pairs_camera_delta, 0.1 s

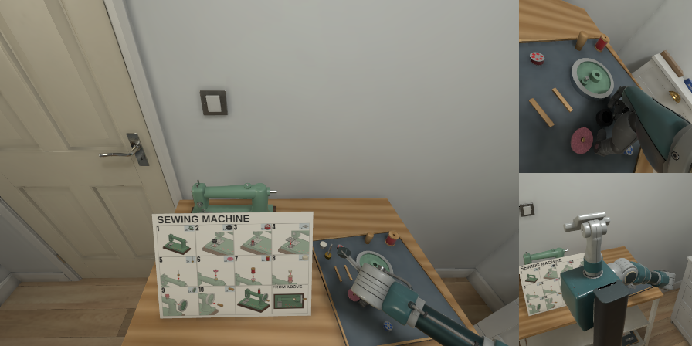R 336 365 642, 0 80 60, 89 -27 36, 29, tips 16 16 107, 16 77 108, 6 44 75, -10 40 67, -22 39 60. Base. Head -8 37. Camera 694, 0 -79 -61

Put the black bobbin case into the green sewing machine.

position x=+0 y=+0 z=-1 grip=-5 thumb thumb_x=+1 thumb_y=+6 thumb_z=-1 index index_x=+0 index_y=-5 index_z=+0 middle middle_x=+1 middle_y=+0 middle_z=+0 ring ring_x=+0 ring_y=+0 ring_z=+0 little little_x=+0 little_y=+0 little_z=-1
